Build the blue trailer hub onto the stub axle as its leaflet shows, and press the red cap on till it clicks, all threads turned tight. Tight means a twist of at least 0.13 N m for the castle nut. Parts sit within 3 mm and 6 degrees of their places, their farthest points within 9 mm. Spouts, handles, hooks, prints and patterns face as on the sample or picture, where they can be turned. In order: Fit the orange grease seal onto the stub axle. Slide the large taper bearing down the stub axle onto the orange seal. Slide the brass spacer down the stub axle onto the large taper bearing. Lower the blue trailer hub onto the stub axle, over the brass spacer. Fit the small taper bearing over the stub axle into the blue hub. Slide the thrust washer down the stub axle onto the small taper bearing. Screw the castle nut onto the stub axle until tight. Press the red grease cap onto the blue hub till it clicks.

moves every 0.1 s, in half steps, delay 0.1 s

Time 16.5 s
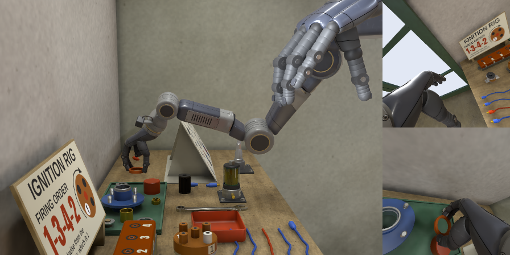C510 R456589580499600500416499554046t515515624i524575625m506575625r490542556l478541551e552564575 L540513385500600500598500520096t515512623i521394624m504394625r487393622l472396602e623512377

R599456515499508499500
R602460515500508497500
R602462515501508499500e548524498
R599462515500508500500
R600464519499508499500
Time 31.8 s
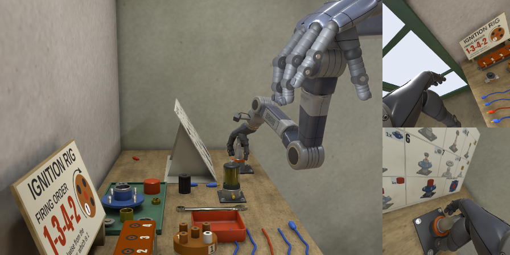C510 R546598657500600500444500583065t515507624i524587626m507587625r490540567l479539560e588578572 L540513385500600500598500520096t515512623i521394624m504394625r487393622l472396602e623512377

R500438503500496500500e497492534
R500420500500494500500
R497408486500494500500
R489408466500494500500
R478428438499494499500
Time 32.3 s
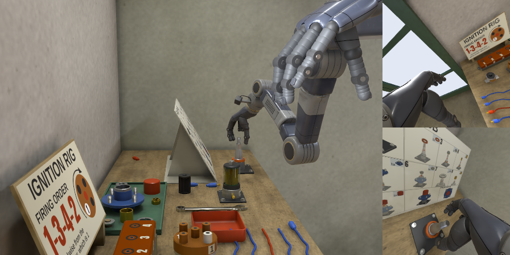C510 R545578655500600501440499580064t515507624i524586625m507587625r490540567l479539560e585575581 L540513385500600500598500520096t515512623i521394624m504394625r487393622l472396602e623512377

R471456413499494499500
R466476402
R463488396499494501500
R463494396499494501500
R464494398499494501500
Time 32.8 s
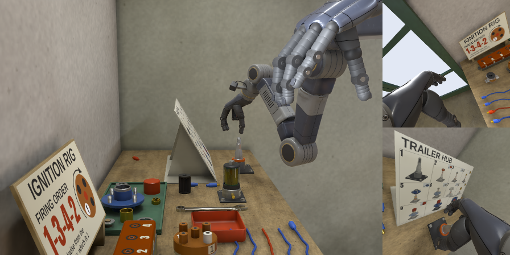C510 R536569630500600501436499577064t515507624i524586625m507587625r490540567l479539560e584578573 L540513385500600500598500520096t515512623i521394624m504394625r487393622l472396602e623512377

R463496399499494499500
R461498401499494499500
R459500401499494501500
R456504401499494501500
R454506402499494499500e496500496
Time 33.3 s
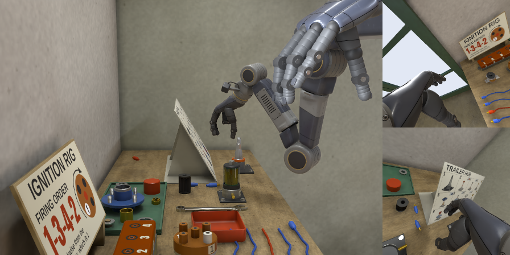C510 R524568602500600500432500574064t515507624i524586625m507587625r490540567l479539560e585579566 L540513385500600500598500520096t515512623i521394624m504394625r487393622l472396602e623512377

R453510403499494499500e489498503
R450514406499494501500
R449516408499494501500
R447518409500494500500
R447522409500494500500
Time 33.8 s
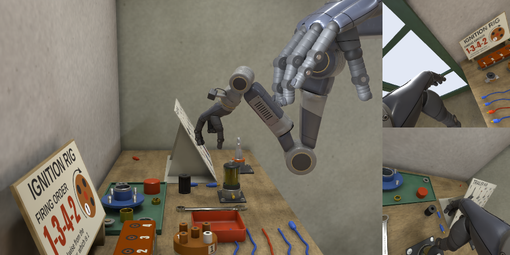C510 R510572575500600501429500570064t515507624i524586625m507587625r490540567l479539560e579578566 L540513385500600500598500520096t515512623i521394624m504394625r487393622l472396602e623512377

R444526412499494501500
R443528413497494500500
R440530416497494500500
R440534419499494501500
R440536419
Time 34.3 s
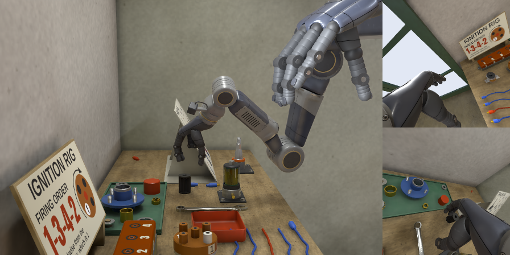C510 R496578553501600500425500566064t515507624i524586625m507587625r490540567l479539560e569576565 L540513385500600500598500520096t515512623i521394624m504394625r487393622l472396602e623512377

R439536420499494501500e445478487
R439536420499494501500e444474482
R439536423499494501500
R439540423499494501500
R441544426499494501500
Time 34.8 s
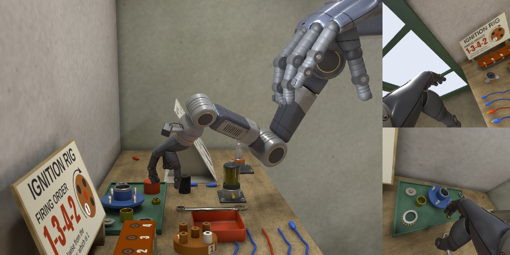C510 R477590528500600500422500562064t515507624i524586625m507587625r490540567l479539560e552568558 L540513385500600500598500520096t515512623i521394624m504394625r487393622l472396602e623512377

R453548437499494501500
R465548456499494501500
R482540479499494501500
R493528496
R500516503
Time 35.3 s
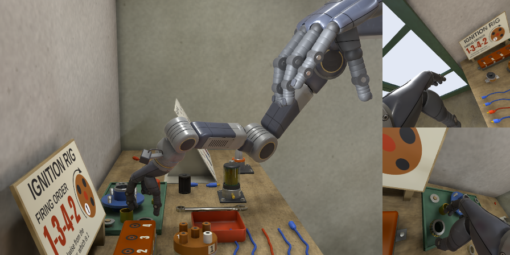C510 R467601515500600500419500559064t515507624i524586625m507587625r490540567l479539560e547564551 L540513385500600500598500520096t515512623i521394624m504394625r487393622l472396602e623512377

hold
hold
R501498501
hold
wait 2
R501496504
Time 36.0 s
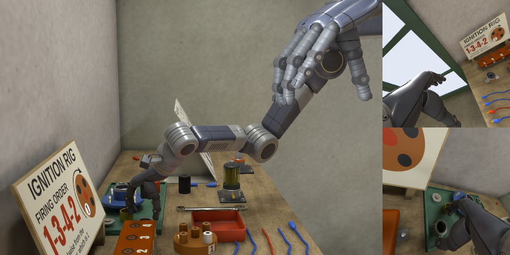C510 R467603515500600500419500558064t515507624i524586625m507587625r490540567l479539560e548565551 L540513385500600500598500520096t515512623i521394624m504394625r487393622l472396602e623512377

hold
hold
hold
R503506503t500502500i500498500m500499500
R504514504t501513500i500493500m500494500r500500498l500500498
R504520504t500503500i500498500m500498500r500500499l500500499
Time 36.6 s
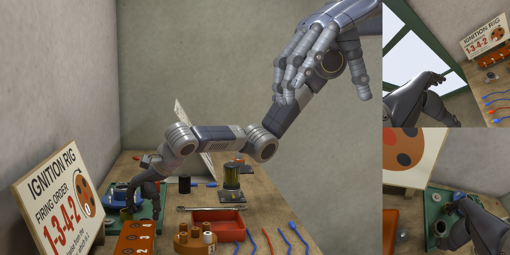C510 R467604516500600500419500558058t515511625i524583625m507584625r490540566l479539560e548565552 L540513385500600500598500520096t515512623i521394624m504394625r487393622l472396602e623512377

R503520506t501514499i500493500m500492499r500500498l500500498
R504518504t499496500i500502500m500501500r500500501l500500501
R504520504m500502501
R500508503
hold
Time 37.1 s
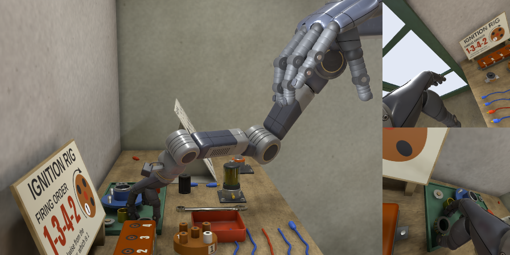C510 R467608516500600500419500558055t515512625i524582625m506583625r490540566l478539560e549566552 L540513385500600500598500520096t515512623i521394624m504394625r487393622l472396602e623512377

hold
hold
Rt500505500i500491500m500491500
Rt500510500i500489500m500489500
Rt501505500i500498500m500498500r500500499
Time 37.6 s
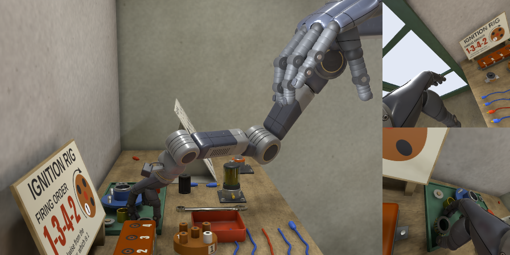C510 R467609516500600500419500558046t515515625i524576625m506576626r490540566l478539560e549566552 L540513385500600500598500520096t515512623i521394624m504394625r487393622l472396602e623512377

Ri500498500m500498500r499500500
Rt501503499i500497499m500497499
Rt501510498i499493499m500492498r500501498l501500498
Rt501517497i499491499m500491498r501500497
Rl501501497
Rt501517497i499491499m499492498r500500497
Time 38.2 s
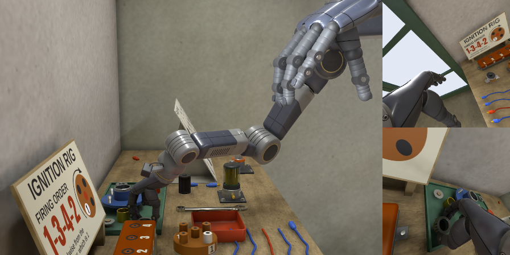C510 R467609516500600500419500558040t515519624i523573625m507573625r490540564l479539558e549566552 L540513385500600500598500520096t515512623i521394624m504394625r487393622l472396602e623512377

R501500501t501517497r500500497l501500498
Ri499491498r500500497l500500498
Rm500492498r500500497l500500498
hold
Rt501516497i500492499m500493498r500501497l500501498
Rl500501498
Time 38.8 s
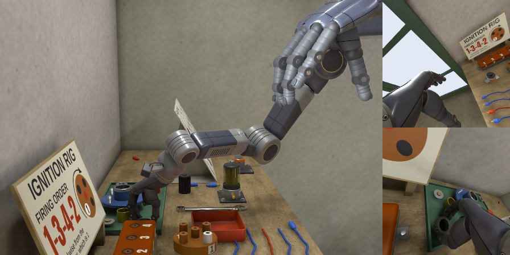C510 R467608516500600500419500558040t515518624i523573625m506573625r490540559l479540554e549566552 L540513385500600500598500520096t515512623i521394624m504394625r487393622l472396602e623512377

Rt501515497l500501498
R503502503r499501499l500501498
Rt501514498i499493499m500494499r499501499
Rt501513498
Rr500501499
R500498503t501512498i499494498m500495498
R500484503t501511498r500501499
R503464503500502500500i499495499
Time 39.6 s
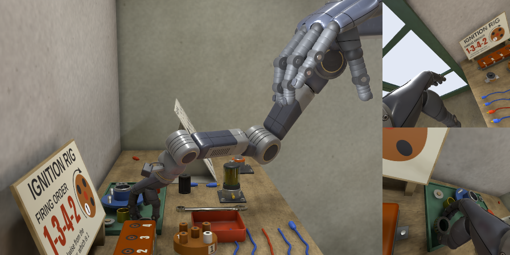C510 R467608516500600500419500558040t515518624i524573625m506573625r490542556l478542551e549566552 L540513385500600500598500520096t515512623i521394624m504394625r487393622l472396602e623512377

R507438510500504500500t501514497i499493499m500494498
R517420520500506500500t502517497i499492499m500493498e487492513
R534418543500506500500t502517497i499491498m500492498e503502525
R549428564500506500500t501518497i499490498m500491498e521514533
R559442577500506500500e532522536
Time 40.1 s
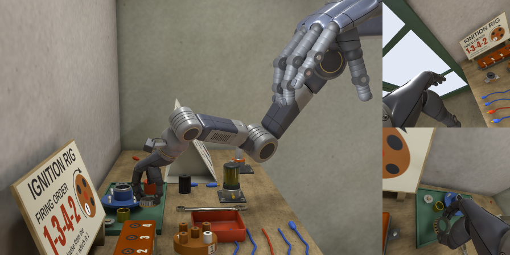C510 R472590522500600500421500562039t515519624i524573625m506573625r490543556l478542551e550566557 L540513385500600500598500520096t515512623i521394624m504394625r487393622l472396602e623512377

R563454581500506500500t501517497m500492498e541524536
R566460584500506497500t501516497i499492499
R567462585500506497500t501514498m500493498
R566462587500506500500t501513498i499493499m500494498
R566464587500506500500t501512498
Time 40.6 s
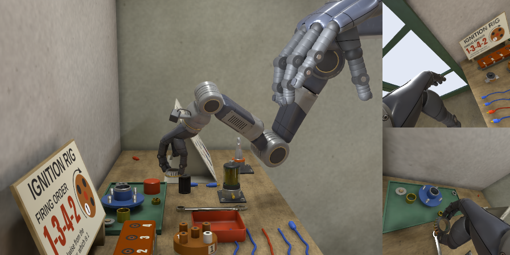C510 R487579542500600500424500566040t515519624i524573626m506573625r490543556l478542551e560572564 L540513385500600500598500520096t515512623i521394624m504394625r487393622l472396602e623512377

R564466588501506499500t501511498i499494499m500495499
R563468590501506499500t501510499i499495499
R561472591501506499500
R561474594501506499500
R558478594500506500500m500496499
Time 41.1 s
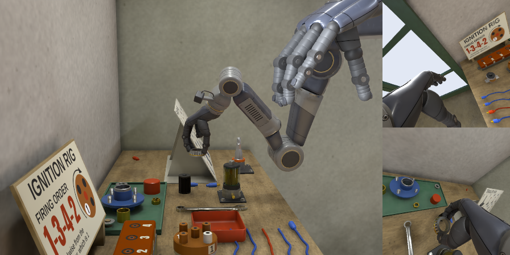C510 R504570566500600500428500570040t515518625i523573626m506573626r490543556l478542551e573576567 L540513385500600500598500520096t515512623i521394624m504394625r487393622l472396602e623512377

R556480597500506500500t501509498
R554484598501506499500
R553486600501506499500i500496499e522502514
R551490601500506500500t501512498i500495499e518500516
R549492601500506500500t501515498i499493499m500494498e514500514
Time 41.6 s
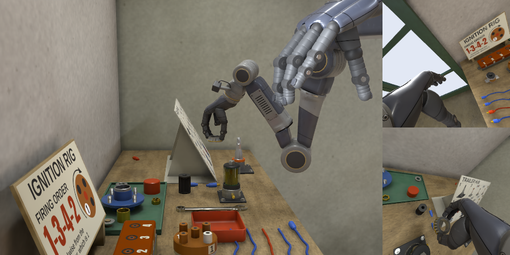C510 R521565595500600500433500574040t515518624i524573625m506573626r490543556l478542551e582578570 L540513385500600500598500520096t515512623i521394624m504394625r487393622l472396602e623512377

R544496602500506500500t502516498i499492499m500493498e508498517
R544500605500506500500e507496521
R544504605503506500500t501514498e504496524
R543506604503506500500t501511498i499493498m500494498e504494527
R540506604500506500500t500509499i499495499m500496499
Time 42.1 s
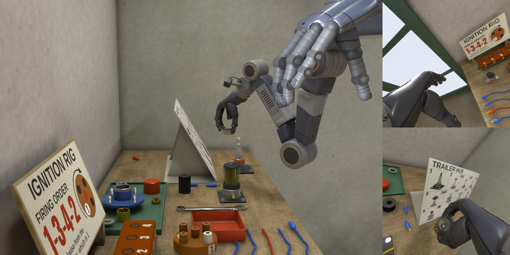C510 R533566623500600500437500577040t515518625i524573626m507573626r490543556l478542551e584577576 L540513385500600500598500520096t515512623i521394624m504394625r487393622l472396602e623512377

R539506605500506500500t500508499
R540510604501506501500i500496499r500500501l500500501
R540514601501508501500t501509498
R535522587
R526530567501506499500t501510498i499495499
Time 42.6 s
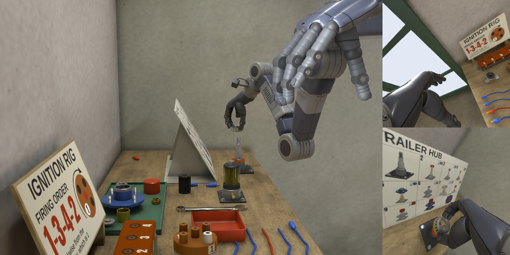C510 R543569651500600499441500581040t515518624i524573625m507573626r490543557l478542551e584573585 L540513385500600500598500520096t515512623i521394624m504394625r487393622l472396602e623512377

R514530537501506499500t501514498i499493499m499494498
R506524514t501517497i499492499m499492498
R503514503501502501500i499491499r500501499l500500499
hold
Rt501515498
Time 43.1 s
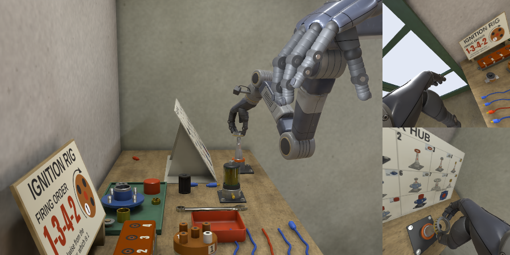C510 R546575658500600500444500583039t515519624i524573626m506572626r490543557l478542551e585574584 L540513385500600500598500520096t515512623i521394624m504394625r487393622l472396602e623512377

R501498499t501513498i499493498m500494498
R501500499t501511498i499494498m500495498
R501510499t501509499i499495499m500496499
R501522501
R501532501t501513498i500494499m500495498
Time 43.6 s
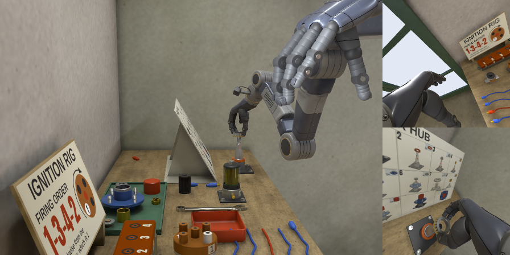C510 R546577658500600500444500583040t515518625i523573625m506572625r490543556l478542551e585574583 L540513385500600500598500520096t515512623i521394624m504394625r487393622l472396602e623512377

R503540500l501500500
R503550500t500512498
R501556499i499494499m500495499
R501552499
R501544501
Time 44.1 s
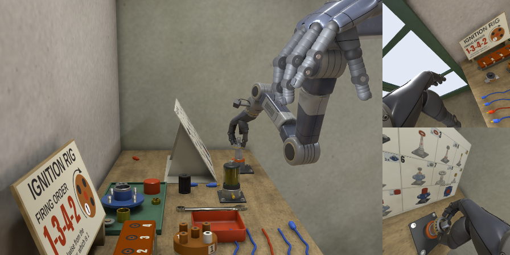C510 R546590658500600500444500583040t515518625i524573625m506572625r490543556l478542551e587577575 L540513385500600500598500520096t515512623i521394624m504394625r487393622l472396602e623512377

R501534501
R503526500
R503520500
R501512501
Rt501511498
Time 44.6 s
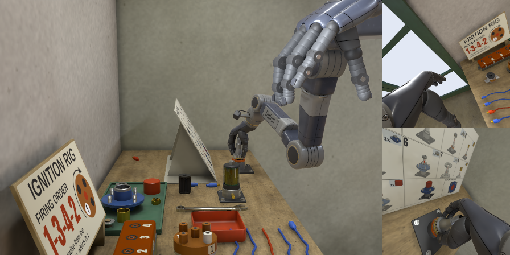C510 R546598658500600500444500583040t515518624i524572625m506572625r490543556l478542551e588578572 L540513385500600500598500520096t515512623i521394624m504394625r487393622l472396602e623512377

Ri499495499
hold
Rt502513498i499494499
Rt501510499i499495499m500496499
Rt500503500i500498500m500499500
R503500500t500499500i500501500m500501500
R503498500t500498500i500502500m500502500
R501496501t500497500i500503500m500503500
R501492501t500496500i500504500m500504500
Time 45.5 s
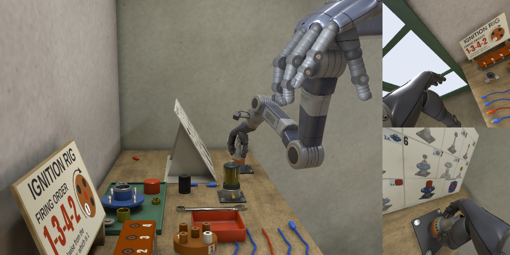C510 R546598658500600500444500583045t514516624i524575625m506575626r490543556l478542551e588578573 L540513385500600500598500520096t515512623i521394624m504394625r487393622l472396602e623512377

R501486501t500489500i500512500m500513500r500498503l500498504
R501474501500496500500t500490500i500513500m500514500r500499503l500499503
R501460501500492500500r500498506l501498506e501494521
R503438500500490500500t501497500r500499503l501499504e500490534
R500420497500488500500m500501500l500500503
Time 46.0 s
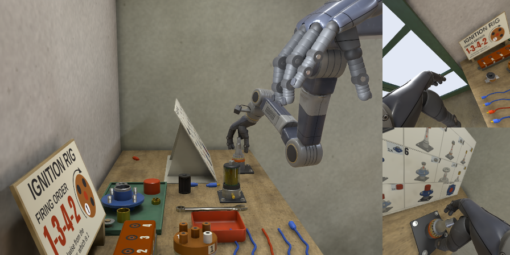C510 R546591658500600500441500581069t514505625i524589626m506589626r490541561l479539556e588577575 L540513385500600500598500520096t515512623i521394624m504394625r487393622l472396602e623512377

R495408483500486500500r500500502l500500502
R486410463500486500500
R475430438499486499500r500500502
R465454416499486499500r500500502l501500501
R461472403499486501500
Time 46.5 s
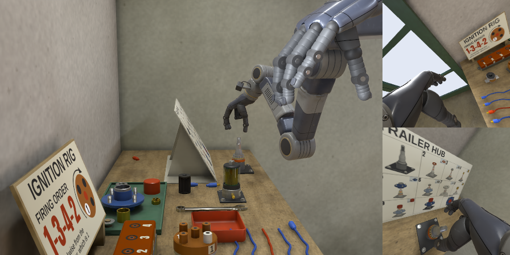C510 R540568645501600501430500571071t515504625i524589625m506590626r490541564l479539559e584574583 L540513385500600500598500520096t515512623i521394624m504394625r487393622l472396602e623512377

R460480399499486501500r500500502l500500501
R460486399499486499500r500499501
R457488402499486499500r500499501
R453492403499486501500
R451496405499488501500e497504483
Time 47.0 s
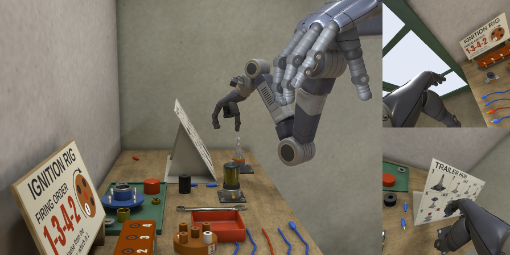C510 R529564620501600501422500563071t515504625i524589625m506590626r490540566l478539560e583576577 L540513385500600500598500520096t515512623i521394624m504394625r487393622l472396602e623512377

R447502406499486501500
R444508409499486501500
R441512412499486499500
R439516415499486499500
R436522417499486501500
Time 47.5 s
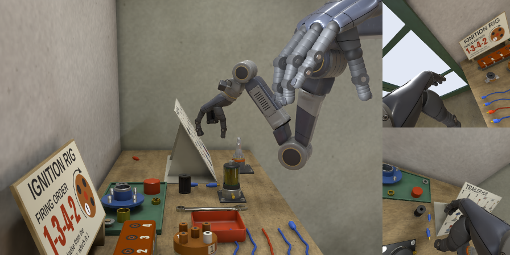C510 R512567592501600500414501551071t515504625i524589625m506590626r490540566l478539560e579577572 L540513385500600500598500520096t515512623i521394624m504394625r487393622l472396602e623512377

R436526420499486501500
R434528422499486501500
R433530423499486501500
R433532423500486500500
R433532423501486501500e467490504
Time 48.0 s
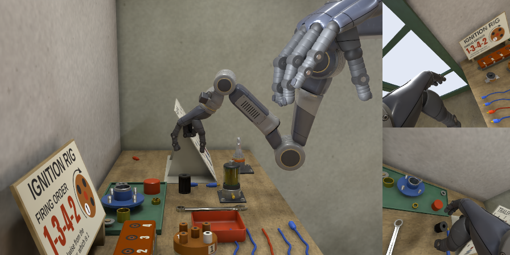C510 R493575570501600500408501539071t515504625i524589625m506590626r490540566l478539560e573576570 L540513385500600500598500520096t515512623i521394624m504394625r487393622l472396602e623512377

R433530426500488503500
R433530426499488501500
R431530424499486501500
R433532423499486501500
R433532423499486501500
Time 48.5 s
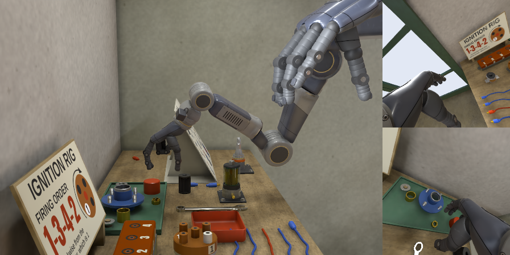C510 R474584549501600501404501527071t515504625i524589625m506590626r490540566l478539560e561571569 L540513385500600500598500520096t515512623i521394624m504394625r487393622l472396602e623512377

R433532426499486501500
R433536429499486501500
R437540430499486501500
R445542441499486501500
R459542456500488503500
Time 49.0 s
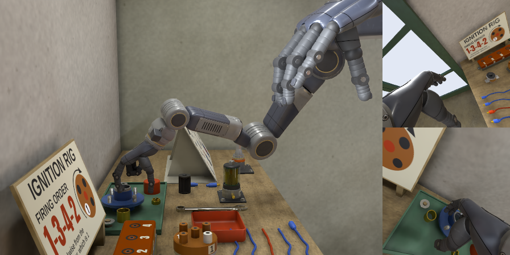C510 R458593530501600501401501516071t515504625i524589625m506590626r490540566l478539560e550566564 L540513385500600500598500520096t515512623i521394624m504394625r487393622l472396602e623512377

R478536477500490503500
R492528494499490501500e499496504
R499514501
hold
hold
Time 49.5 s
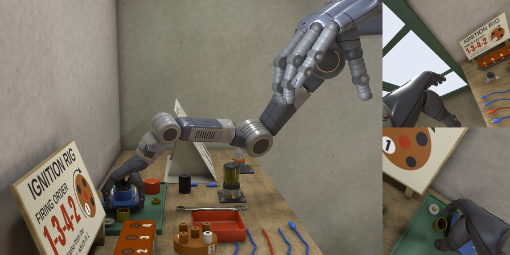C510 R453601525500600500400500508071t515504625i524589625m506590626r490540566l478539560e546563562 L540513385500600500598500520096t515512623i521394624m504394625r487393622l472396602e623512377

hold
hold
R494514503t500503500i500496500m500496500
R489530503499500501500t500511500i500488500m500488500
R493528501t500511500m500488500
R499520501t500511500i500488500m500488500
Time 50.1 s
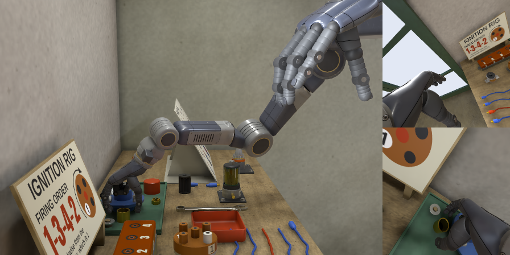C510 R451605525500600500400500508052t515512625i524579626m506580626r490540566l478539560e546563562 L540513385500600500598500520096t515512623i521394624m504394625r487393622l472396602e623512377

Rt500510500i500488500m500487500
R504502501t500509500i500492500m500492500
Rt500509500i500494500m500494500
Rt500502499i500497499m500497499
Rt500507498i499494499m500494498r500500498l501500498
Rt501513497i499492498m500492497r500500497
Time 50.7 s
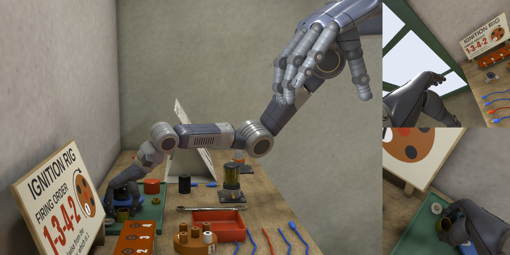C510 R451607525500600500400500508032t515522625i524568625m506568626r490540566l478539560e547563562 L540513385500600500598500520096t515512623i521394624m504394625r487393622l472396602e623512377

Rt501516496i499492498r500500497l501500497
Rt501518496i499491498m500491497r500500497
Rr500500497l500500497
Rr500500497
Ri499491498r500500497l500501498
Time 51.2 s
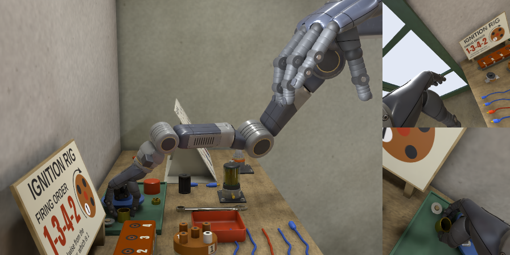C510 R451607525500600500400500508029t515523624i524566625m506567625r490540561l479539555e547563562 L540513385500600500598500520096t515512623i521394624m504394625r487393622l472396602e623512377

Rr500500497l500501498
hold
Rr500501498l500501498
R501498501
R501496501
Rt502518496r499501499l500501499
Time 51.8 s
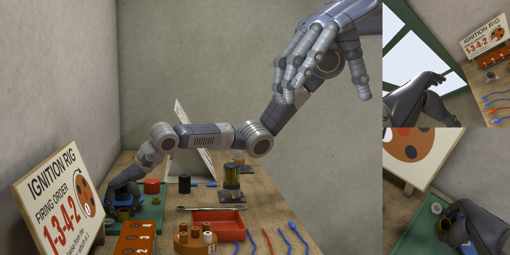C510 R451607525500600500400500508029t515522624i524566626m506567625r491541557l478541552e547563562 L540513385500600500598500520096t515512623i521394624m504394625r487393622l472396602e623512377

hold
hold
R500482503500504500500r500502499
R503460503500508500500
R508438509500512500500
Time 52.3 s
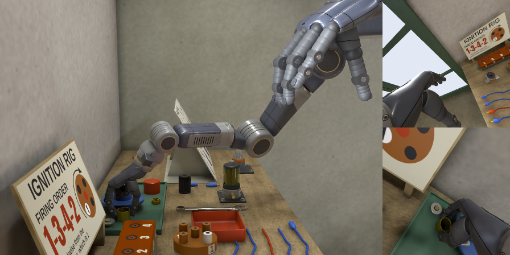C510 R451605525500600500400500509029t515523624i524566626m506567625r490542556l478542551e546563561 L540513385500600500598500520096t515512623i521394624m504394625r487393622l472396602e623512377

R520426520500514500500
R539426540500514500500
R557436559500514500500
R569452573500514500500e539524531
R574464578500514497500
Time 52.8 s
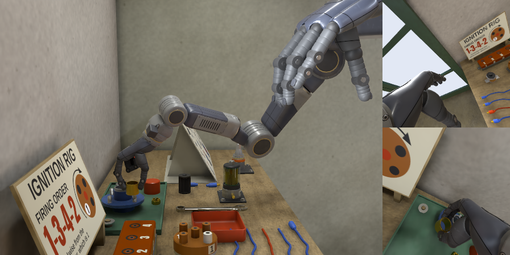C510 R459587532499600500402499521029t515523624i524566626m506567625r490543556l478542551e549565564 L540513385500600500598500520096t515512623i521394624m504394625r487393622l472396602e623512377

R578472580500514497500
R577474579501514499500
R576476580501514499500
R577476581501516499500
R576476583500516497500
